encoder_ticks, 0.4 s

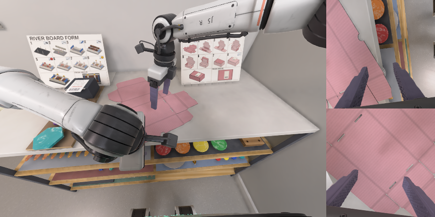R joints 120 7 -120 74 -54 70 -6, 523 -6 104, 6 9 -99, 87 -49 1, 100. L joints 98 23 -93 137 -106 94 24, 338 62 47, 38 0 -93, -93 -1 -38, 56. Torso joints 311. Base. Camera 150 -3 421, 70 -3 -72, -4 -100 0
3411,2124,681,2892,1439,2846,1980,100,3160,2309,986,3603,847,3113,2324,56,311,0,0,2048

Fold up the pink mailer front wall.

3301,1991,651,2652,1442,2833,2085,100,3160,2310,986,3603,847,3112,2323,56,311,0,0,2048
